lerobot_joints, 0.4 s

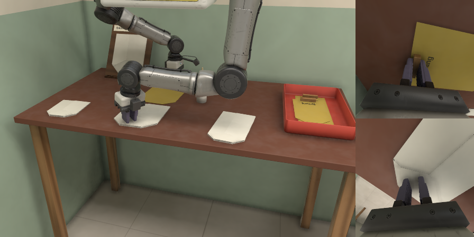R joints -1 1 -94 96 -9 -86 41, 33 142 23, 14 16 -98, 79 -61 1, 19. L joints 55 20 -99 74 61 -62 -32, 481 95 18, 0 0 -100, -100 9 0, 13. Torso joints 511. Base. Camera -931 -306 516, 87 24 -43, 26 -96 0
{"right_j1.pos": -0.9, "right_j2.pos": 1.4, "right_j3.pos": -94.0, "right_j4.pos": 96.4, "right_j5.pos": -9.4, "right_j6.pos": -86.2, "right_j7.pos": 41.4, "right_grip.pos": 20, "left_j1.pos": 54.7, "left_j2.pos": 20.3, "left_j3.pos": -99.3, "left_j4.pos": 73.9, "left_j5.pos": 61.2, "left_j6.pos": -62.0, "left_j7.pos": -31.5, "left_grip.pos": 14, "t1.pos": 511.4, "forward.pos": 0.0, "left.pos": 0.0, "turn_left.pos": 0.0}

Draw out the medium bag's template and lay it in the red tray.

{"right_j1.pos": -1.1, "right_j2.pos": 1.6, "right_j3.pos": -94.2, "right_j4.pos": 95.6, "right_j5.pos": -9.5, "right_j6.pos": -85.4, "right_j7.pos": 41.7, "right_grip.pos": 21, "left_j1.pos": 54.5, "left_j2.pos": 20.4, "left_j3.pos": -99.4, "left_j4.pos": 74.5, "left_j5.pos": 60.8, "left_j6.pos": -62.1, "left_j7.pos": -30.9, "left_grip.pos": 0, "t1.pos": 511.0, "forward.pos": 0.0, "left.pos": 0.0, "turn_left.pos": 0.0}
